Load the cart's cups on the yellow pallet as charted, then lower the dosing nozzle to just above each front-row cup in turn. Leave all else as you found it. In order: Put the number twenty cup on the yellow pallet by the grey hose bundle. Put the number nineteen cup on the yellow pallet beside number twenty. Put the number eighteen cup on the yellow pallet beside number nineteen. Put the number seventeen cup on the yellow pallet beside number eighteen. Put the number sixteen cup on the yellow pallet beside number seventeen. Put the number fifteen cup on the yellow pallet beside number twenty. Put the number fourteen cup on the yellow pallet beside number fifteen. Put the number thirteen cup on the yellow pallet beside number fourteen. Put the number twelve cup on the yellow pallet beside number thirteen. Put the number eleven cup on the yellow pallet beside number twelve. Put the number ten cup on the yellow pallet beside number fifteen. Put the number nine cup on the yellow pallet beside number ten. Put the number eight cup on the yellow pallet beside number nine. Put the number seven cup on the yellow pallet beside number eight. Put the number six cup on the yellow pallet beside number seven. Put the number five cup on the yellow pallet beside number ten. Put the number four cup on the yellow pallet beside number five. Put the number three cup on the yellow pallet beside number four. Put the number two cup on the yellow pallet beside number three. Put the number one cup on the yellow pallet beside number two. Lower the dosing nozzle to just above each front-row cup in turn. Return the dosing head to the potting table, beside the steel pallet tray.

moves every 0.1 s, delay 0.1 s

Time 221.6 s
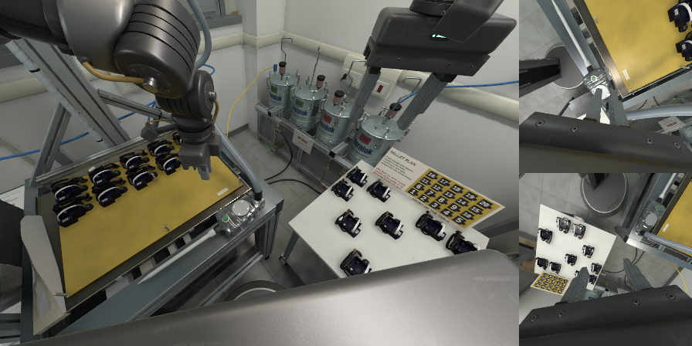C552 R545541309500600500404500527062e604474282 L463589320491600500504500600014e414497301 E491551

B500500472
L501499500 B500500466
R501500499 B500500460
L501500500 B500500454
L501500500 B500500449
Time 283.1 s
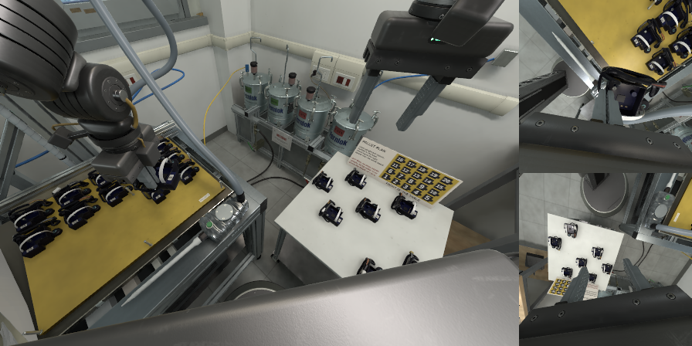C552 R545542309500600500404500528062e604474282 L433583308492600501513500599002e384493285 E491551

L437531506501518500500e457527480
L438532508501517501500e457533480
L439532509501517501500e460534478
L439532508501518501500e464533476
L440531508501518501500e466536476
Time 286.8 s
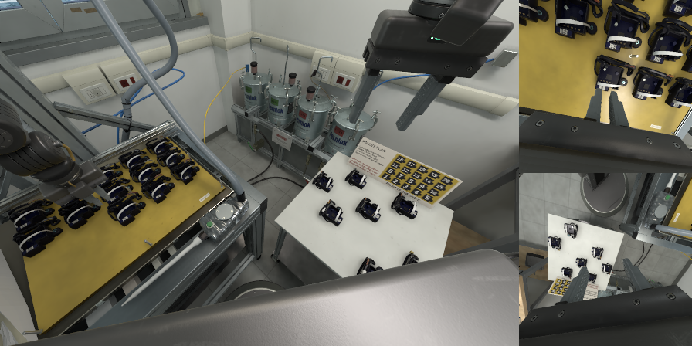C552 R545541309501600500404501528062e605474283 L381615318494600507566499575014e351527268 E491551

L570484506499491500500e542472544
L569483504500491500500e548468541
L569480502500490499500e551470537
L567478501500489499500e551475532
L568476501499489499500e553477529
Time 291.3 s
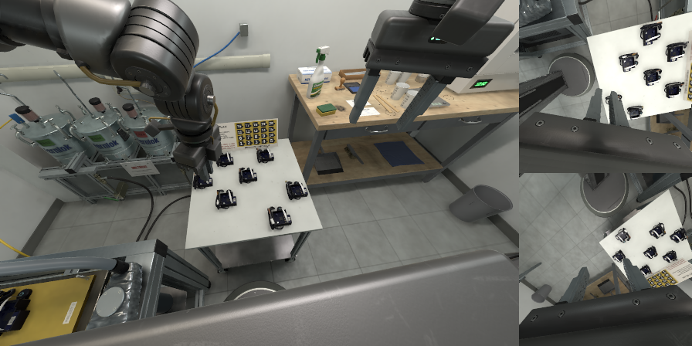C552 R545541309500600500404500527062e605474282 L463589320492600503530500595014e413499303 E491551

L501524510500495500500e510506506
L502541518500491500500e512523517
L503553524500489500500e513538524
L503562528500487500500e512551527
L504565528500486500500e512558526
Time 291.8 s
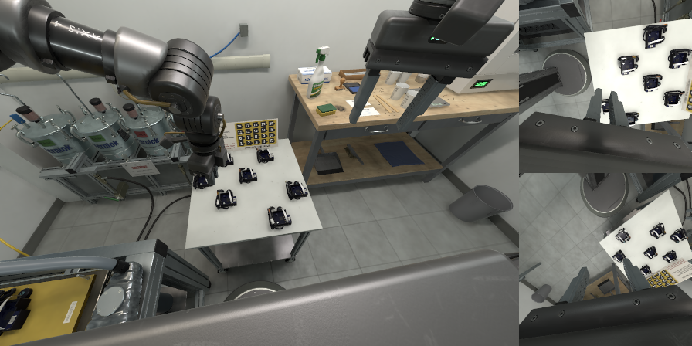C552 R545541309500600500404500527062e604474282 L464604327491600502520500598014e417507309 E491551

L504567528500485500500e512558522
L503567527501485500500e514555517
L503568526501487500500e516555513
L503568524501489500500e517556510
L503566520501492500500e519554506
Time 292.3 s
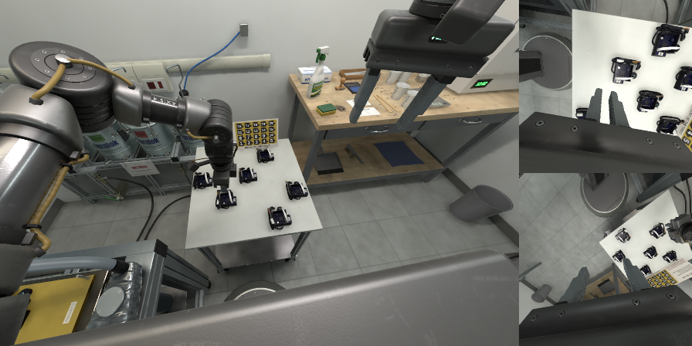C552 R545541309500600500404500527062e604474282 L466637340491600499495501600014e425535319 E491551

L502561517501495500500e519549502
L501548512501497500500
L501532508
L501516503
L500506501
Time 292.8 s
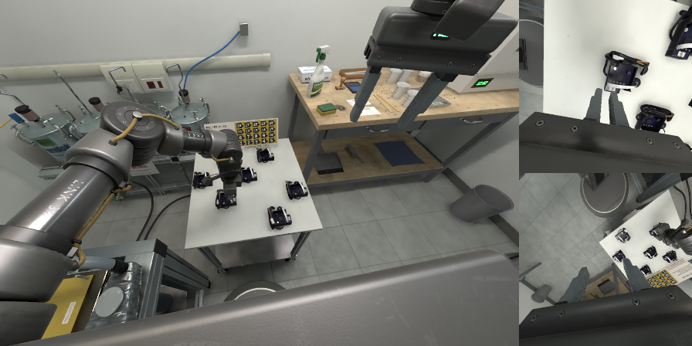C552 R545541309500600500404500528062e604474282 L467663348491600498486500599014e434556320 E491551

hold
L500500500
hold
L495501499
L486504498
L481510497500499499500
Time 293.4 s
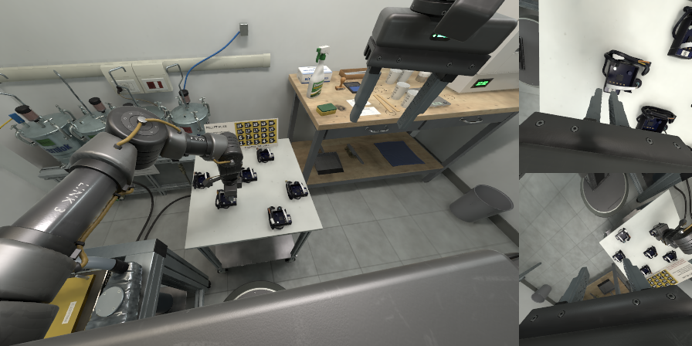C552 R545541309500600500404500527062e604474282 L466665348491600499486500599014e433558320 E491551

L482518498e482517497
L489523498e490522496
L495525499
L499524500
L501522500
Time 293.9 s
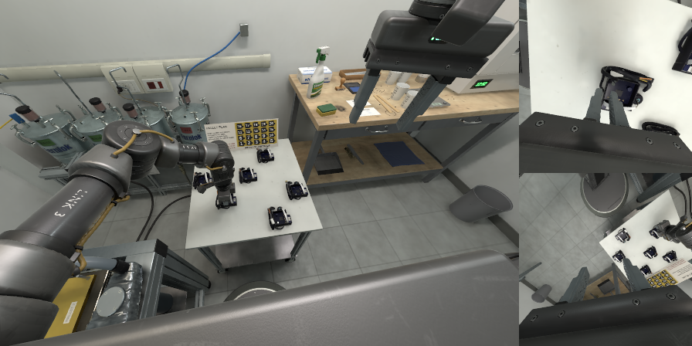C552 R545542309501600500404501527062e605474282 L460675347492600499486500599014e428566319 E491551

L500516500501500500486
hold
L500501500500500500500
hold
hold
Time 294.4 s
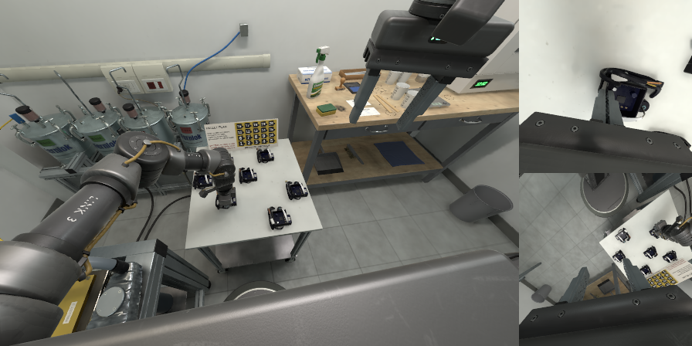C552 R545541309500600500404500527062e605474282 L460681347492600499486500599002e430571318 E491551

L500500500
hold
hold
L499489500
L500477500
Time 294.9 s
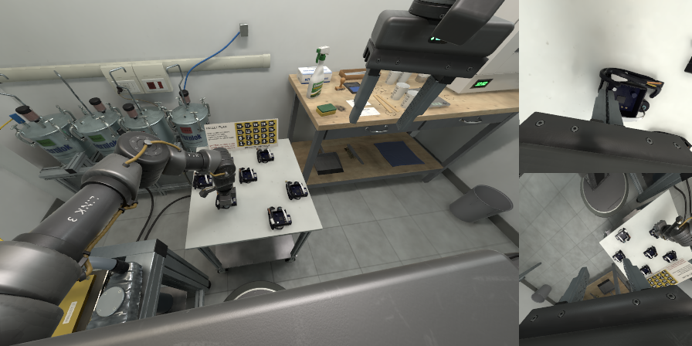C552 R545541309500600500404500527062e604474282 L460681347492600499486500599002e430571318 E491551

L500460500
L500449499
L500439500e487454504
L500435499e488450502
L500433498e488449499
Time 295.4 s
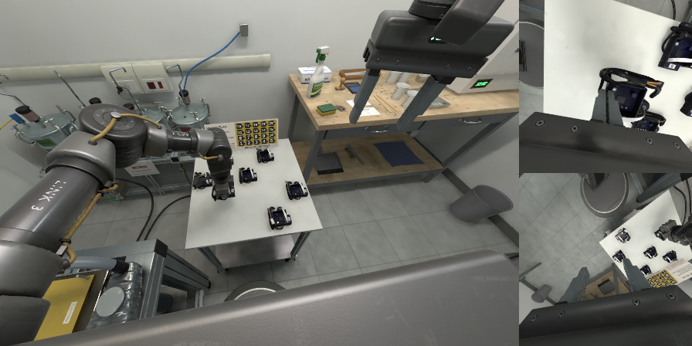C552 R545542309500600500404500527062e605474282 L460658347492600499486499599002e424556320 E491551

L501433496499501500500e490450496
L501434490499505500500e489450493
L502436484500509500500e489450490
L503438476500514501500
L504441469499518501500e493447484
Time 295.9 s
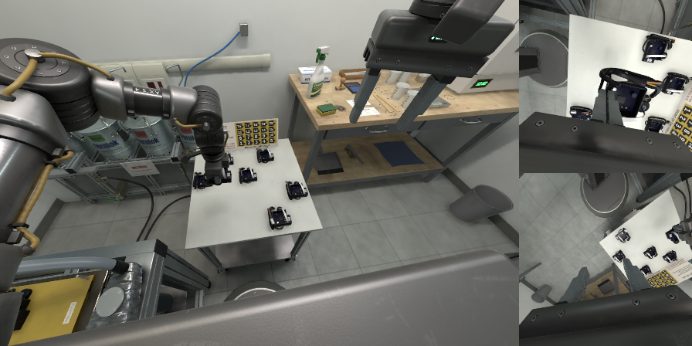C552 R545541309500600500404500527062e604474282 L460625343492600500494499600002e418531317 E490551

L505443465499521501500e495443479
L505444464499521500500e495445476
L505448465499520500500
L504454468499517500500
L503465475499514500500
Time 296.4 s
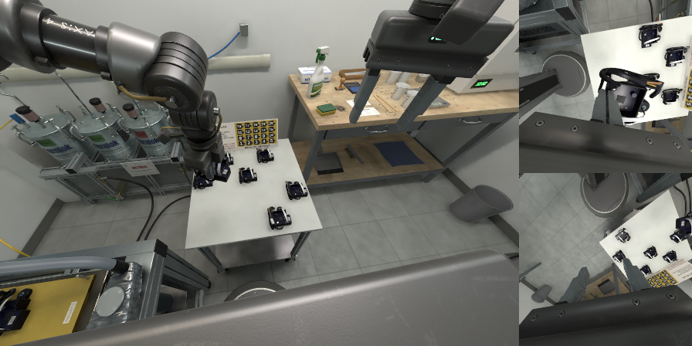C552 R545542309500600500404500527062e604474282 L462597326492600503528499596002e414505307 E490551

L502476483499509500500
L501488492499505500500
hold
L500499500
hold
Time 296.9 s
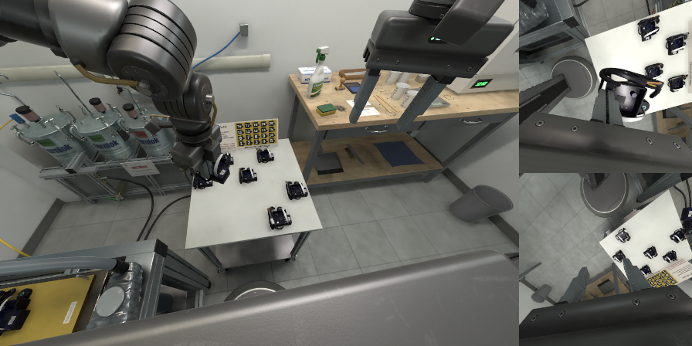C552 R545542309500600500404500527062e604474282 L463589320492600503539500592002e413497302 E491551

hold
B500500502
B500500508
B500500517
B500500526
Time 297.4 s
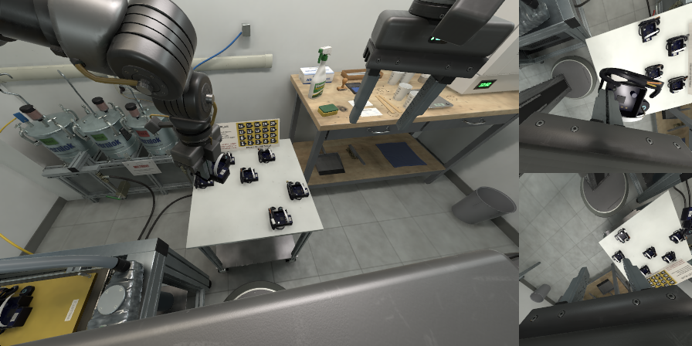C552 R545542309500600500404500527062e605474282 L463589320492600503539500592002e413497302 E490551

L498500500 B500500535
R498500500 B500500543
L498500499 B500500550
B500500557
R499499500 B500500563
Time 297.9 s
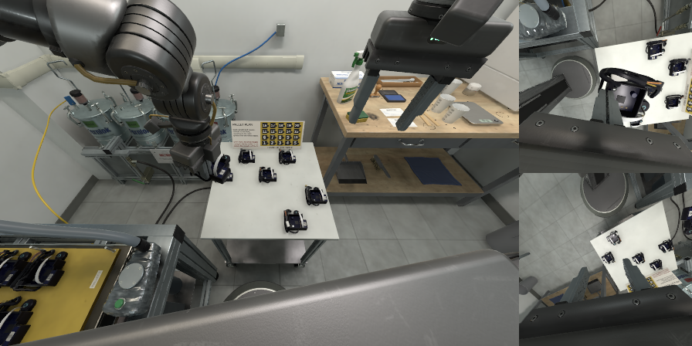C552 R545542309500600500404500527062e606474280 L463589320492600503539500592002e414497304 E491551

B500500568
B500500572
B500500577
R499500499 B500500579
B500500580
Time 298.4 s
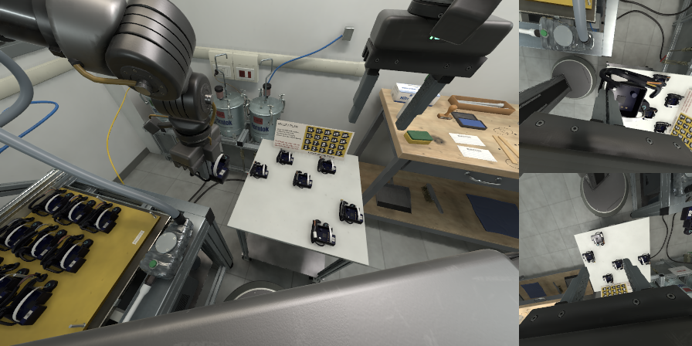C552 R545541309500600500404500527062e606474279 L463589320492600503539500592002e415497304 E491551

B500500580
B500500580
B500500578
B500500576
B500500572
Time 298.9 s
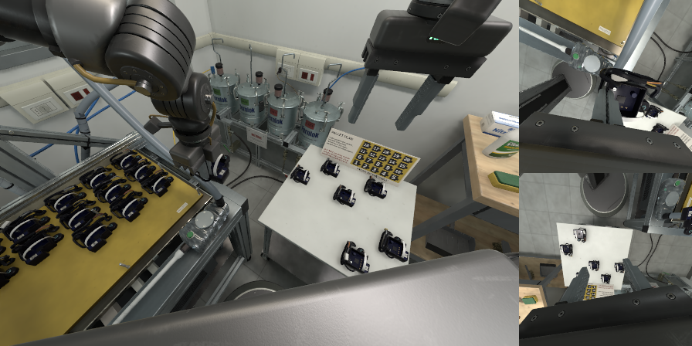C552 R545542309500600500404500527062e606474279 L463589320492600503539500592002e415497304 E491551

B500500567
B500500561
B500500556
B500500549
B500500541
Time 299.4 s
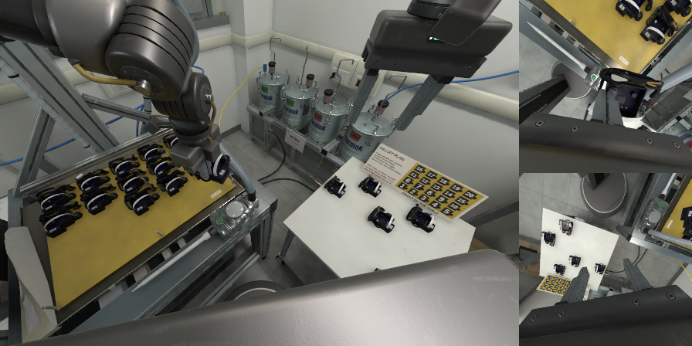C552 R545541309500600500404501527062e605474280 L463589320492600503539500592002e414497303 E491551

B500500533
L501500500 B500500524
R502500499 B500500515
L502500500 B500500507
hold
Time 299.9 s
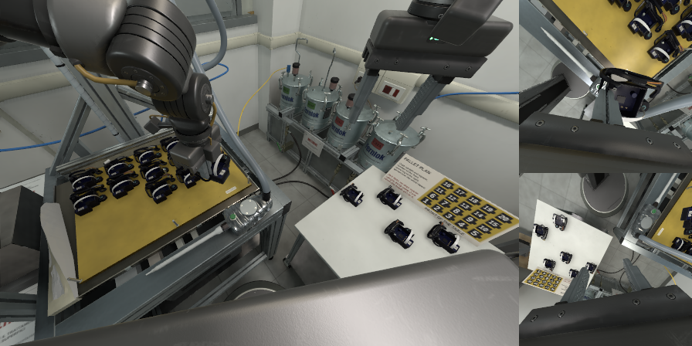C552 R545541309501600500404501527062e605474282 L463589320492600503539500592002e413497302 E491551

R501500500 L501499500
hold
hold
hold
L490503500500502500500
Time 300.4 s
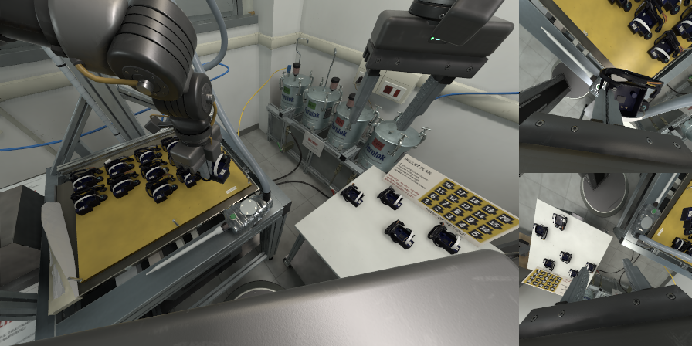C552 R545542309500600500404500527062e604474282 L463589320492600503539500592002e413497302 E491551

L478508501500504500500
L461514501500506500500
L449517502500508500500
L440520503500509500500
L437522503501510500500e448516483
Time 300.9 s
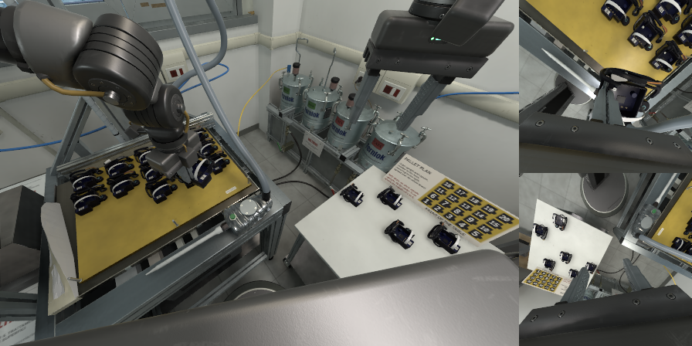C552 R545542309500600500404500527062e604474282 L446595321493600504548500588002e400501300 E490551

L436522502501510500500e449517479
L436521502501510501500e450519476
L436522502500510501500e452522474
L436522502500510501500e456522472
L435521502500511500500e458522469
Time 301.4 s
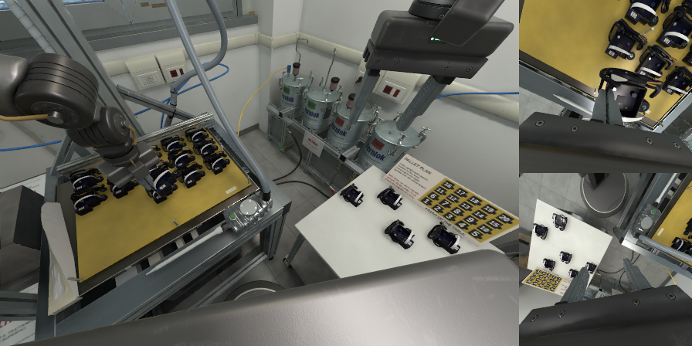C552 R545542309500600500404500527062e604474282 L414606323494600505562500578002e374511290 E490551

L435519502501512500500e462520467
L434515501501513501500
L435512500501512501500
L441515499501511501500
L451522498500510501500e480525479
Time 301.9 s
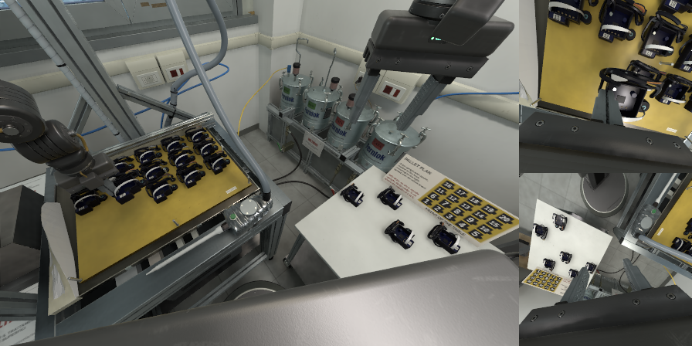C552 R545541309500600500404500527062e605474282 L382615323495600506577500564002e355521273 E491551

L468537499500507501500e486532491
L483550500e490539499
L495551501e496538506
L500544501e497533504
L502531501e498524502
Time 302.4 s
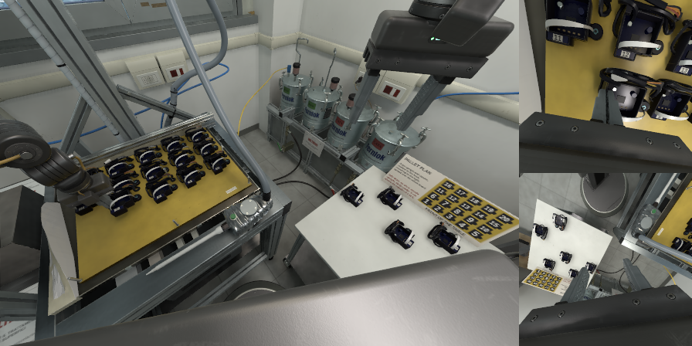C552 R545541309500600500404500527062e605474282 L370635323495600506582501557002e349537269 E491551

L501519500
L501508500
hold
L501501500
hold
hold
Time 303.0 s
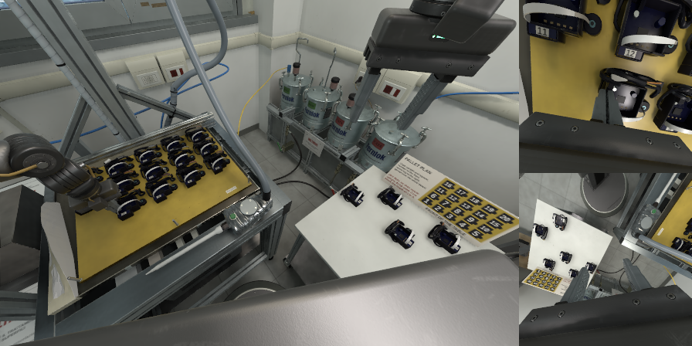C552 R545541309500600500404500527062e604474282 L370642323495600507582500557002e349544271 E491551

L500500500
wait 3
L500500500500500500514
L500500500500500500512
hold
hold
L500496500
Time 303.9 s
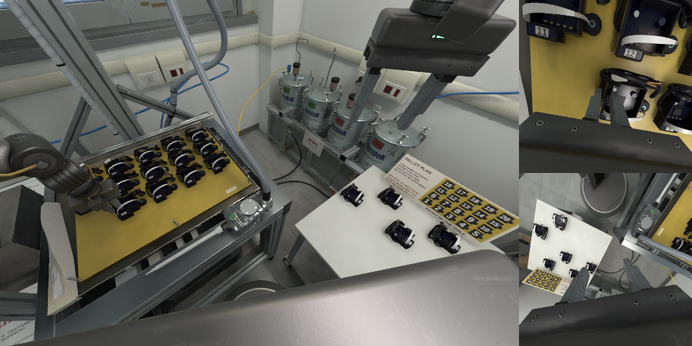C552 R545541309500600500404500527062e604474282 L370642323495600507582500557015e349544271 E491551

L500486500
L501471500
L502453500
L507443500501499500500
L518444500500497500500e505466498
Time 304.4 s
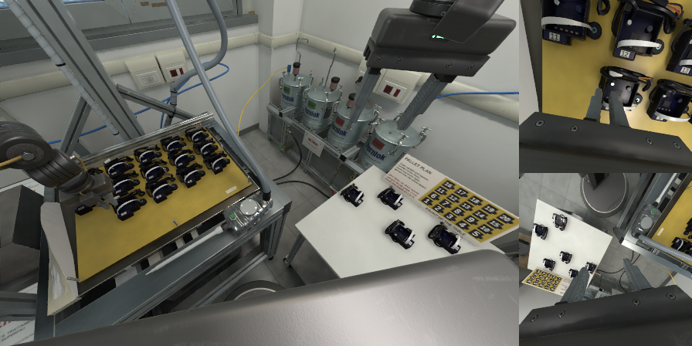C552 R545541309500600500404501527062e605474282 L370631323495600507582500557014e348539268 E491551

L534454500500494500500e513464510
L552467500499490500500e522464523
L565477499499487500500e531465533
L570482499499485500500e536470538
L571483499499485499500e540475539
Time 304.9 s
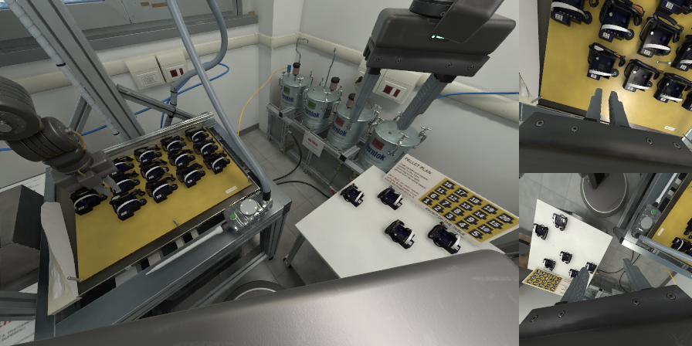C552 R545541309501600500404501527062e604474282 L389610323494600507574500568014e356522275 E491551

L571484499499486499500e545475538
L571483499500485499500e553469535
L570482499500484499500e556470531
L570481498499484499500
L570479497499486499500
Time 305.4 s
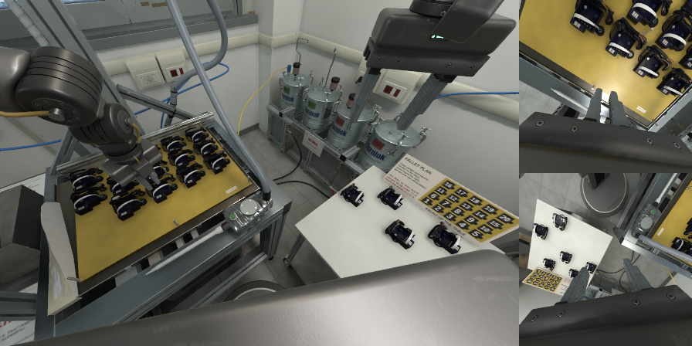C552 R545541309501600500404501527062e604474282 L424602322492600506553499585014e380507292 E491551

L568478497499488500500
L564478497500489500500e556482514
L555481497500490499500e548484508
L541485497500492499500
L526490498500494499500
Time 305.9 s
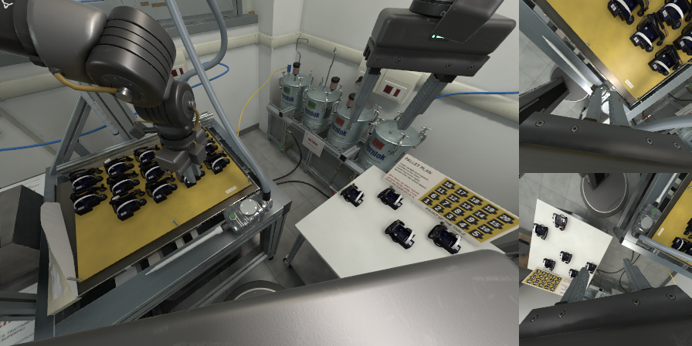C552 R545541309500600500404501527062e604474282 L456591320491600503534500594014e407498301 E491551

hold
L502499500
hold
L500500500
hold
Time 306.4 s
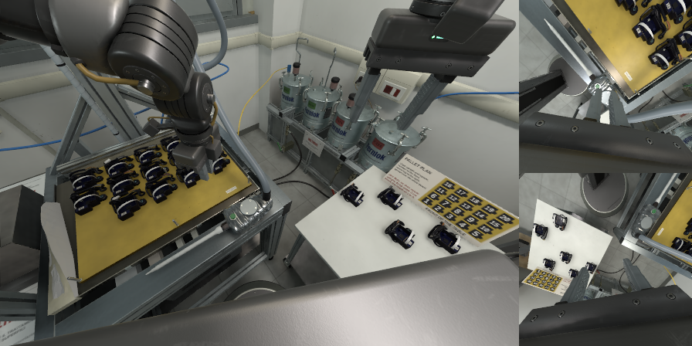C552 R545541309500600500404500527062e604474282 L463589320492600503529500596014e413497302 E491551

B500500497
B500500491
B500500483
B500500475
B500500467
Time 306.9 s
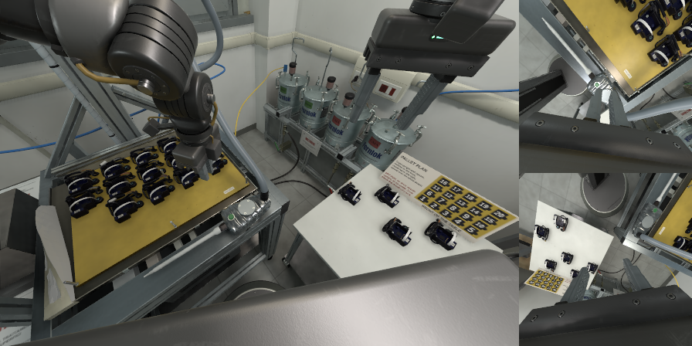C552 R545541309500600500404501527062e605474282 L463589320492600503529499596014e413497302 E491551

R502500499 B500500460
L501500500 B500500454
L501500500 B500500448
B500500441
B500500436
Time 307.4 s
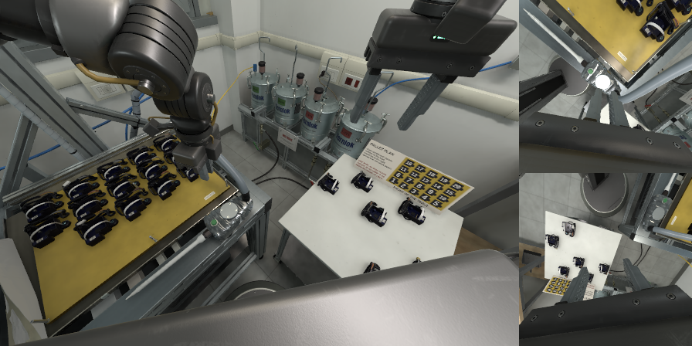C552 R545541309500600500404500527062e605474282 L463589320492600503529500596014e413497302 E491551

B500500431
B500500428
R501500499 L501499500 B500500425
B500500421
B500500421
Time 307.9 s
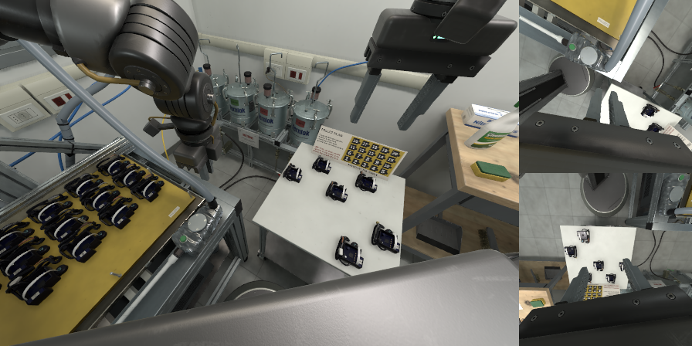C552 R545541309500600500404500527062e605474282 L464589320492600503529500596014e413497302 E491551

B500500419
B500500417
B500500418
B500500419
B500500421
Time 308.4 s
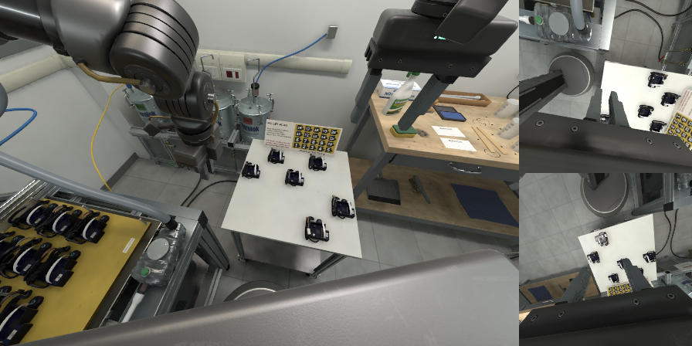C552 R545541309500600500404500527062e605474282 L464589320492600503529500596014e414497302 E491551

L500500499500501500500 B500500423
B500500427
B500500431
L499500500 B500500436
B500500440
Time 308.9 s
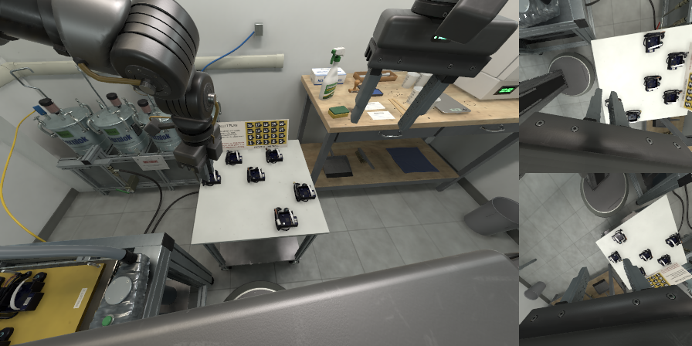C552 R545541309500600500404500527062e605474282 L464589320492600503530500596014e413497302 E490551

B500500446
B500500453
L499500499 B500500459
L499500499500499500500 B500500465
B500500473
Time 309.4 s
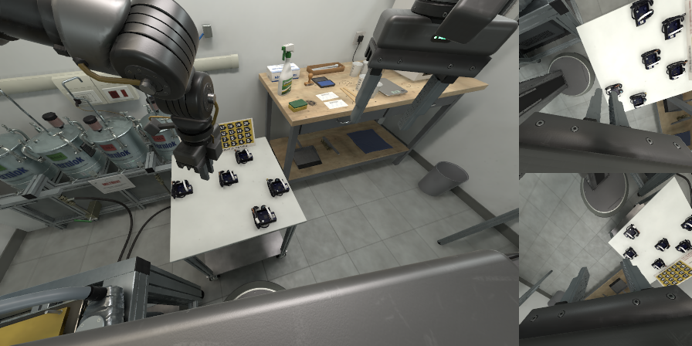C552 R545541309500600500404500527062e605474282 L463589320492600503530500596014e413497302 E490551

R499500500 L499500500 B500500481
R498500501 B500500488
L498500500
hold
hold
